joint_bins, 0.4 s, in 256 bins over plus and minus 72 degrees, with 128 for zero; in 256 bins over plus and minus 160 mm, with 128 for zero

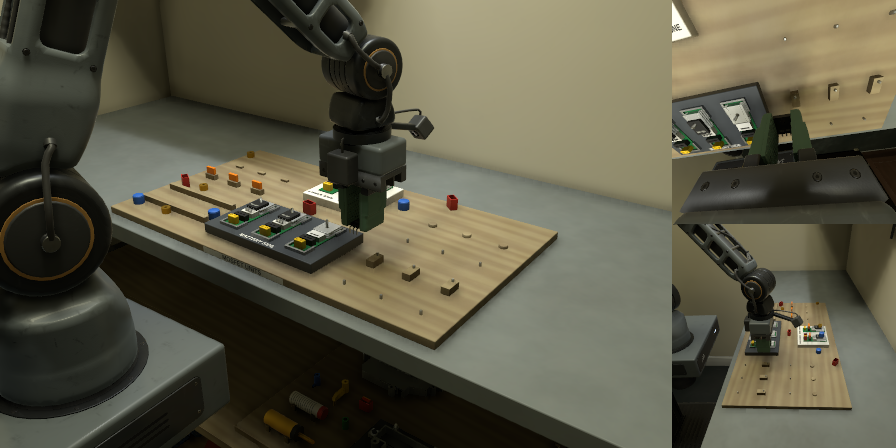R joints 19 13 121 0 46 -15, 411 -124 77, 0 -1 -100, -7 -100 1, 19. Torso joints 462. Base. Camera -215 -549 426, 72 54 -43, 59 -81 -2

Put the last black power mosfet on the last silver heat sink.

113 125 132 129 127 140 0 128 128 128 128
